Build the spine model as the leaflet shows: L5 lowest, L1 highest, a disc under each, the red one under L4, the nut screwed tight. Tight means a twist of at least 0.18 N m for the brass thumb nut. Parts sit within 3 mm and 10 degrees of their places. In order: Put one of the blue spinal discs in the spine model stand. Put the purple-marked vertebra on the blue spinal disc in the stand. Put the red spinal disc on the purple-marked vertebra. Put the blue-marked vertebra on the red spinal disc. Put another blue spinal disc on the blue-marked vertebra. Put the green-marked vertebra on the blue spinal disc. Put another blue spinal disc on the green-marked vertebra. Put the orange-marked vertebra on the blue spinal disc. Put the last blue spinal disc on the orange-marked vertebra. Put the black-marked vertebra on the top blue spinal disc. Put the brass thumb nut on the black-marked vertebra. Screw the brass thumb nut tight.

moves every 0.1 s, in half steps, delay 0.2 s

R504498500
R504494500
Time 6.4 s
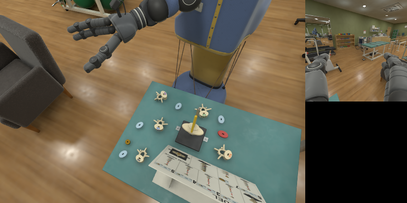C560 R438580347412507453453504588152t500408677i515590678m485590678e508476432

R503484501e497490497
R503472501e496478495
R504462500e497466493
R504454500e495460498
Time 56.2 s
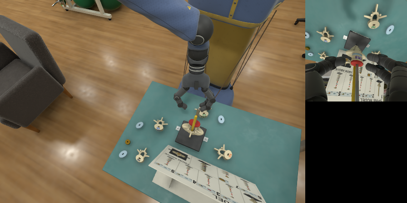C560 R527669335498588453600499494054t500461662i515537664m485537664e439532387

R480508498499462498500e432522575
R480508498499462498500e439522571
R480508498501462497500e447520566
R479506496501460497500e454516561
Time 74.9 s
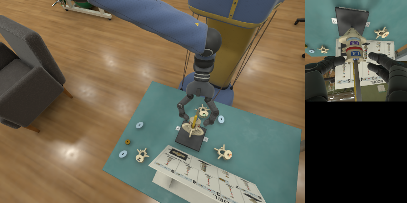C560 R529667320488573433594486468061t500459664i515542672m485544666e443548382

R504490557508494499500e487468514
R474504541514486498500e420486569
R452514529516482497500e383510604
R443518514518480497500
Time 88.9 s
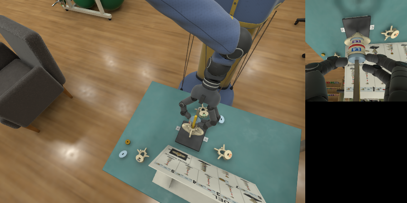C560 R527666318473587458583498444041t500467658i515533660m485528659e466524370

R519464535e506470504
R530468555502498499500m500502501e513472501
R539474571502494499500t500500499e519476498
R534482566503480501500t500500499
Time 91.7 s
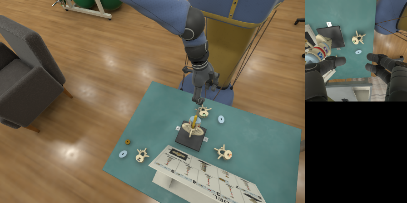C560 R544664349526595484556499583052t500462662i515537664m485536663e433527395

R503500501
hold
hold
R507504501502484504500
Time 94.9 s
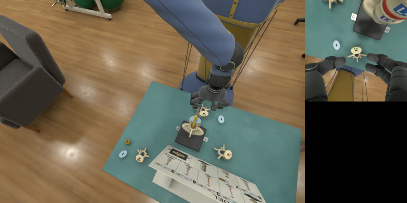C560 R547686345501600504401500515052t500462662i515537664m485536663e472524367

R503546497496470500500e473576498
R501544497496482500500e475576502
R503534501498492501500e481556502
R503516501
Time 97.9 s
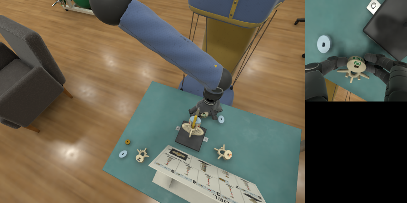C560 R547713344500600500401500485039t500468660i515528661m485532662e466558366

Rt500500499i500498498m500493497
Rt500507497i500495497m500490496
Rt500509496i500494498m500491497
Rt500508496
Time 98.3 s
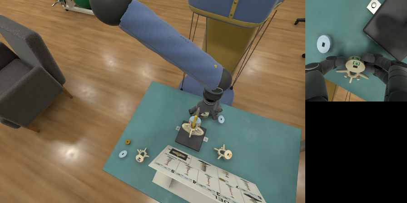C560 R547713344500600500401500485040t500465661i515524659m485530660e466558366

Rt500510495i500494499m500488497
R503490501
R503478501m500487496
R502458499t500508497m500486496
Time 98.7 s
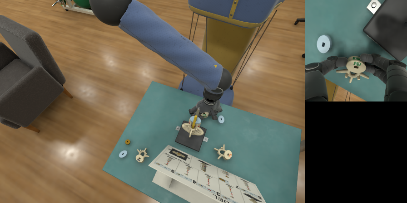C560 R547713344500600500401500485034t500468659i515518658m485530661e466558366

R502446499
R502448499
R503460501
R503480501
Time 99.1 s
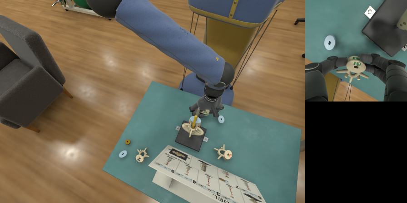C560 R547704344500600500401500485034t500468659i515518658m485530661e465553367

hold
R502498499
hold
R503494501
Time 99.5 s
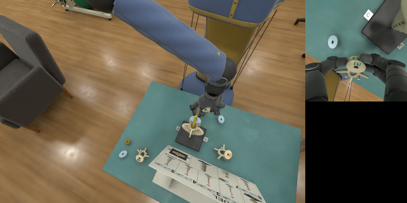C560 R547701344500600500401500485034t500467659i515518658m485530661e464549368

R503484501500502500500
R503470501500506500500
R502454499501516502500
R502442499501528502500
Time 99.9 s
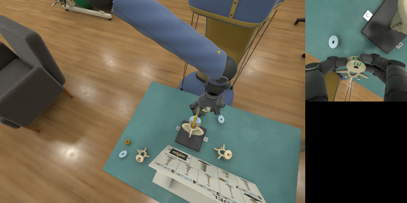C560 R547699344500600500401500486034t500467659i515518658m485530661e464548368

R503442501501534502500e487466510
R503448503501538502500t500508497i500496498m500486494e487472510
R504454500500540500500e491480510
R503456501501540502500e487484510
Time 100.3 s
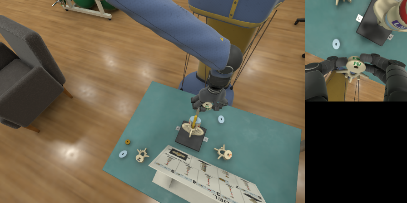C560 R547687344500600500400500506034t500467659i515518658m485530661e462541370

R503456501503538501500e489486509
R502458499503538501500e491484508
R503462501501540502500
R503460501500540500500
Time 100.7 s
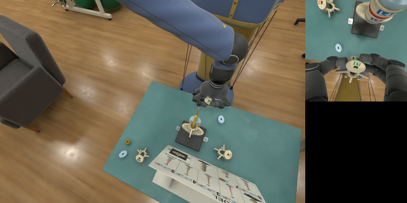C560 R547678344500600501406499535034t500467659i515517658m485529661e459537372

R503460501500538500500
R503460501503538501500
R503458501503538501500
R503460501501538502500
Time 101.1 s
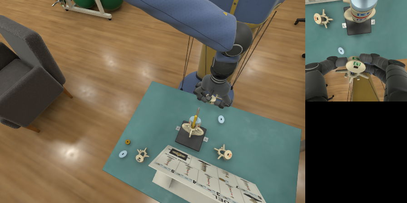C560 R547670345500600501421499561034t500467659i515517658m485529661e457534374

R503460501500538500500
R503460501502540499500t500508498
R503460501503540501500e491484508
R503460501501538502500e492482508
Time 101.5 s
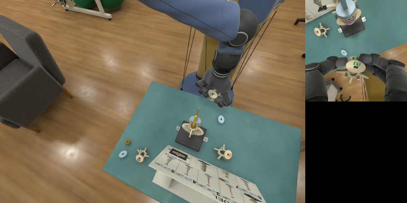C560 R547662345500600501442499581034t500467659i515517658m485529661e455531376

R502460499500538500500e489486511
R502462499502538499500e488490512
R500462500502540499500e490486513
R499462498500540500500e492482512
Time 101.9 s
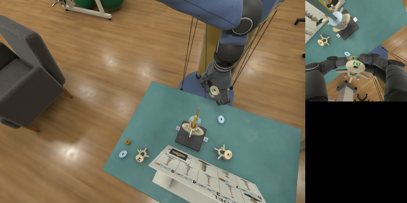C560 R547653345501600502468499595034t500466660i515517658m485529661e453527378

R498464496501538502500e503454512
R501466497503536501500e505450511
R502478499502522499500e499474509
Re496492506
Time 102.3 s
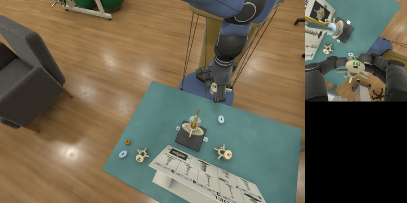C560 R546646344501600502497498600034t500466660i515517658m485529661e452521380

hold
R502498499500500500500
R504494498500502500500
R502484499500516500500
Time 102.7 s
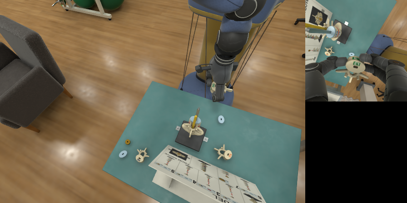C560 R546644344502600503503497600034t500466660i515517658m485529661e453516381

R499472498500532500500
R498468494500538500500t500509498i500496497
R498468494500538500500
R497470493500540500500
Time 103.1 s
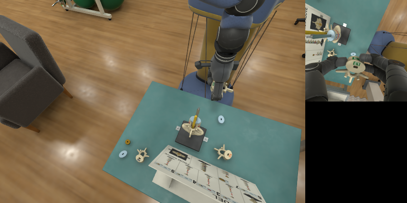C560 R546640344503600502519497598034t500466660i515517658m485529661e451516383

R496472491500540500500
R494472492502538499500
R493472490502538499500
R493476488500540500500e497478512
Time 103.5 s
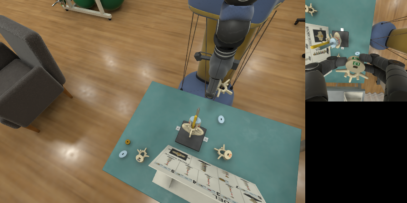C560 R544634342504600501546497589034t500466660i515516657m485529660e449515385

R492478486500540500500e506454515
R493478483500538500500e504462514
R491478484500538500500
R486482482500538500500
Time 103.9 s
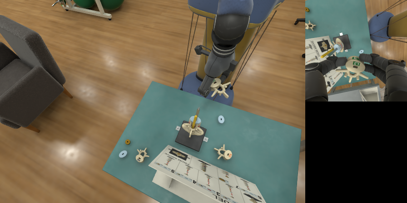C560 R542630339504600500570497571034t500466660i515516657m485529660e448509388

R484486478500540500500
R484490477500540500500
R483492475500538500500
R482494473500538500500
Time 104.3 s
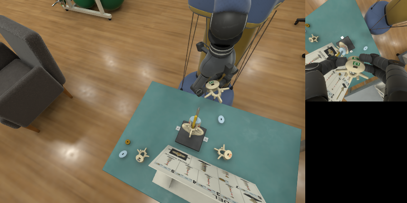C560 R539627335505600499588496548034t500466660i515516657m485529660e447508390

R481496471498540501500e491508504
R480496469498538501500e491508504
R480496469498538501500e490514502
R480500469500540500500e494504502
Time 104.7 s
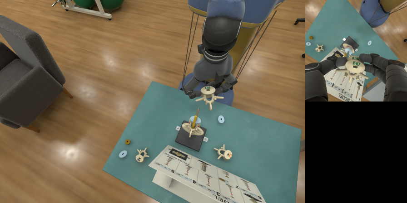C560 R534626328505600498598496521034t500466660i515516657m485529660e445510390

R479502470500540500500e506478504
R481504471498536501500e506480504
R485510476498532501500e499506498
R490516482497522499500e494520496
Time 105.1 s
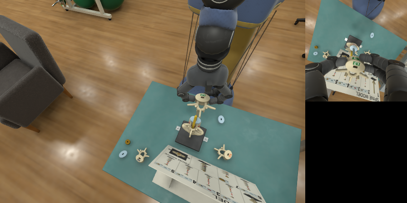C560 R529626321504600496600495492034t500466660i515516657m485529660e445509391

R493518490498512501500
R498512496t500508497i500498499m500488495
Rt500507497i500499499m500489495
hold
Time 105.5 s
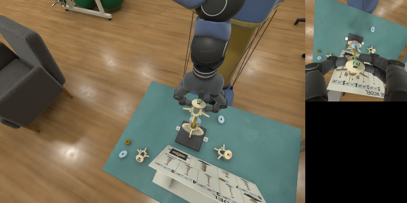C560 R526630318504600495597495478034t500466660i515516657m485529660e445510390

hold
hold
hold
R507506506501502502500
R511512511503502503500
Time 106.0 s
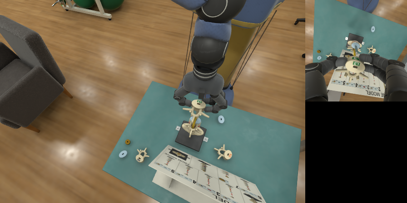C560 R526630318503600495597495478034t500466660i515516657m485528660e445511390

R514518513505500507500
R514518512505500507500
R510516509
R504514505501500502500
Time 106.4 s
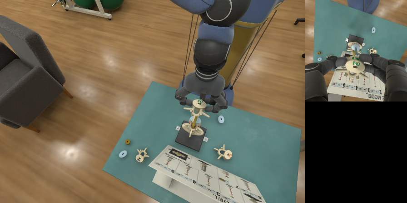C560 R528633320501600497597498477034t500466660i515516657m485528660e447511387

R501512502
R503508501
hold
R504500500
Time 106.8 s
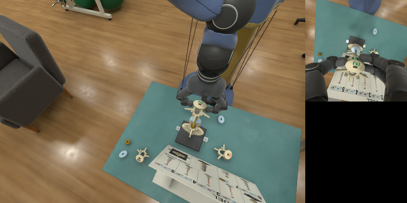C560 R528637321499600498597500477034t500466660i515516657m485528660e448513386

hold
hold
R501502502
R501506502
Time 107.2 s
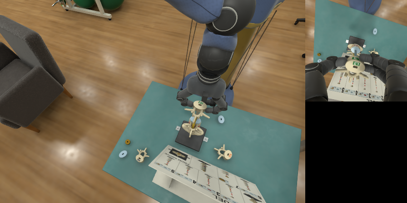C560 R529637321499600498597500477034t500466660i515516657m485528660e449514385

R503510501
R503512501
R503510501
R503506501
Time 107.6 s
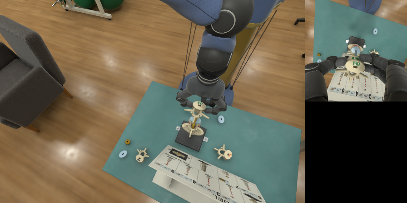C560 R528639321499600498597500477034t500466660i515516657m485528660e448515385

hold
hold
hold
hold
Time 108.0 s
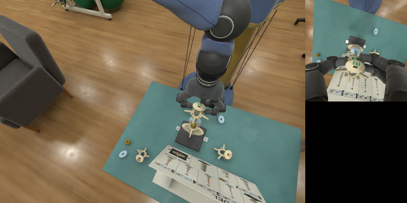C560 R528641321499600498597500477034t500466660i515516657m485528660e448516385

hold
hold
R504498500
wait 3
Ri500505499
Ri500507501
Ri500509504
Ri500509504
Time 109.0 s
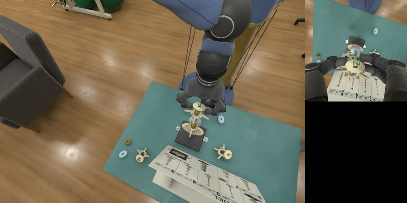C560 R529641321499600498597500477035t500466660i515518656m485528660e448516384

Ri500509503
Ri500509503
Rt500507498i500509503
Ri500509502
